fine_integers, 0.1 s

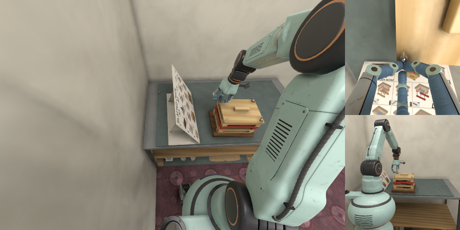R 485 -91 193, 9 8 -99, -85 53 -3, 7, tips 0 -7 145, 6 7 142, -16 9 146. Base. Camera 38 207 737, 54 -3 -84, -5 -100 0
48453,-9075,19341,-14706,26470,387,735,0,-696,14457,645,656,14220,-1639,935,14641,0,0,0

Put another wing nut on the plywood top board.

48404,-9206,19488,-15398,26592,193,981,0,-899,14458,844,760,14220,-1839,1085,14642,9,1,2
